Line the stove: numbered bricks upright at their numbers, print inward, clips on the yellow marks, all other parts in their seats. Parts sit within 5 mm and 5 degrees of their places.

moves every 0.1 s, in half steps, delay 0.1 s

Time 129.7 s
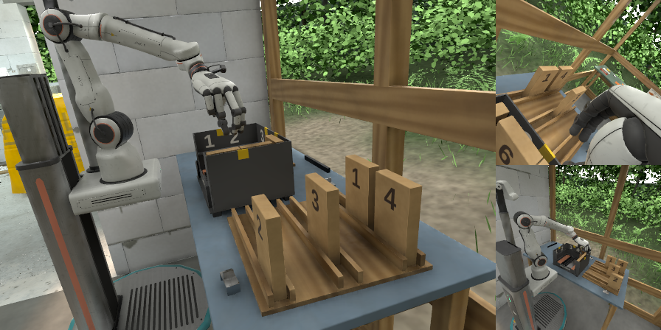C519 R484545478511598484565481426042t521535677i533598678m509599678r486557593l469556583e354457521

R548504475503458496500
R535522485501466496500
R517526493501478496500
R505514497
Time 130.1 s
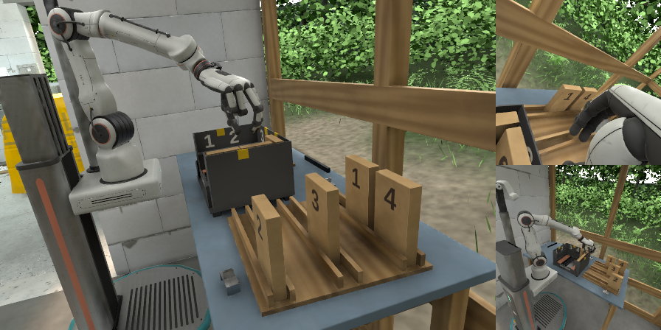C519 R494548474515598490583482448042t521535677i533598678m509599678r486557594l470556584e361456522

hold
hold
R500500500
B500496500
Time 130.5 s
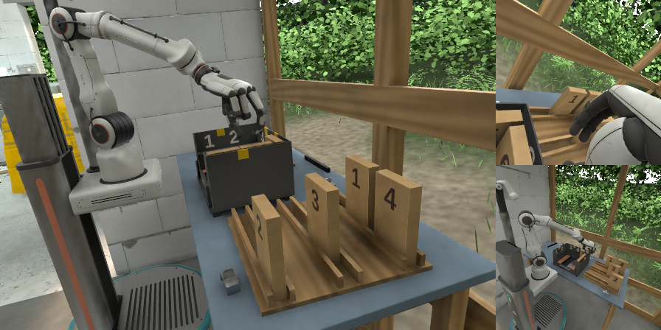C519 R494548474516598490584481450042t521535677i533598678m509599678r486557594l470556584e360456522

B500486500
B500472501
B501459501
B501450500
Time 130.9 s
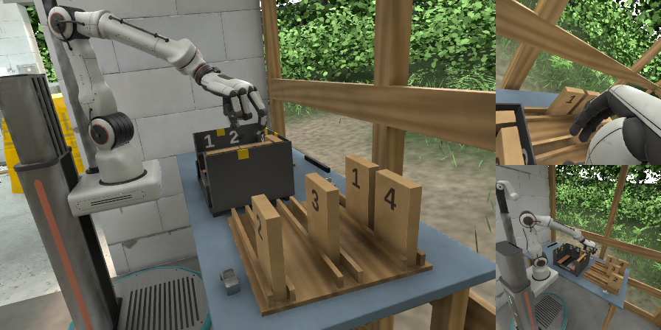C519 R496548467517598490584481450042t521535677i533598678m509599678r486557594l470556584e363456512

B501443500
B501439501
B501440501
B501444500
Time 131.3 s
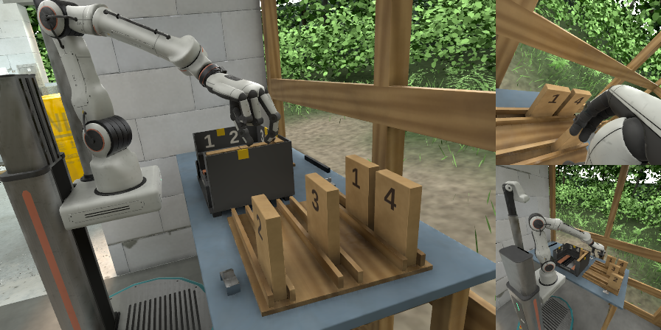C519 R503549442516598490584481450042t521535677i533598678m509599678r486557594l470556584e370456487

B500451500
B500461501
R497498504498500500500 B500473501
B501486500
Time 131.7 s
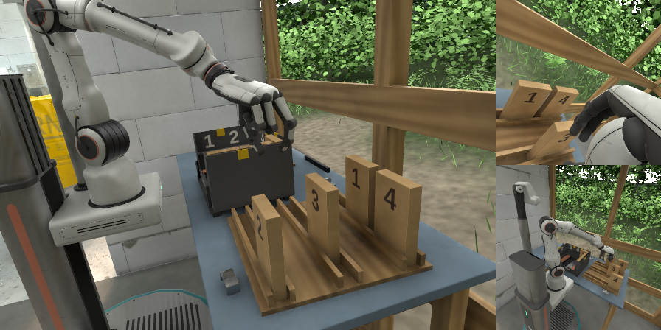C519 R509549423516598491584481450042t521535677i533598678m509599678r486557594l470556584e375456469

hold
hold
hold
hold
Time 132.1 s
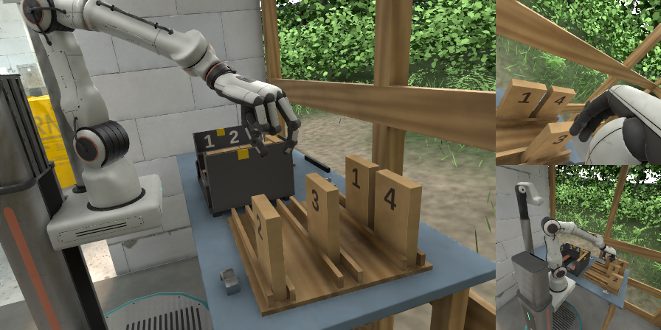C519 R509549422516598490584481450042t521535677i533598678m509599678r486557594l470556584e375456469

R500500498
hold
hold
hold
R505500495500494500500
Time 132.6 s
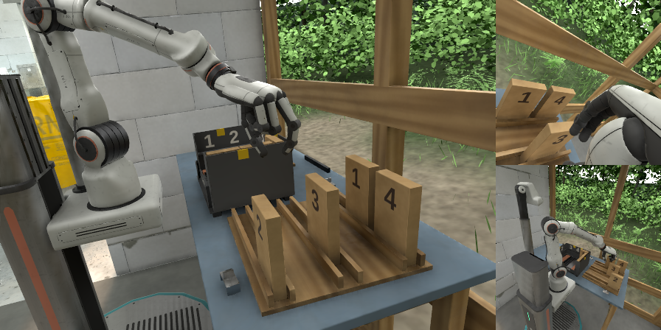C519 R509549421516598490584481450042t521535677i533598678m509599678r486557594l470556584e376456469

R512500488500490500500
R517500482502486500500
R519500481502482500500
R521500481500482500500
